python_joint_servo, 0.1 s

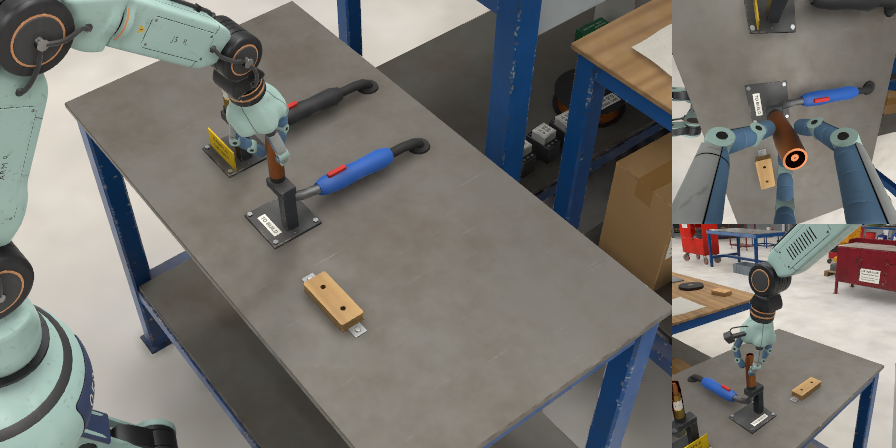R joints -30 10 113 -3 34 41, 404 246 974, 19 16 -97, 97 -19 16, 26, tips 0 -20 146, 19 11 147, -18 12 145. Torso joints 233. Base. Camera 323 -964 2081, 10 67 -73, 98 -19 -5
arm.servo_j([-0.517, 0.182, 1.965, -0.053, 0.602, 0.722])
arm.gripper.move(0.026)
arm.move_thumb(0.000, -0.020, 0.146)
arm.move_index(0.019, 0.011, 0.147)
arm.move_middle(-0.018, 0.012, 0.145)
torso.move(0.233)
base.move(0.000, 0.000, 0.000)

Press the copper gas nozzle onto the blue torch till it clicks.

arm.servo_j([-0.521, 0.149, 1.940, -0.051, 0.660, 0.723])
arm.gripper.move(0.046)
arm.move_thumb(0.000, -0.031, 0.147)
arm.move_index(0.028, 0.016, 0.147)
arm.move_middle(-0.029, 0.017, 0.146)
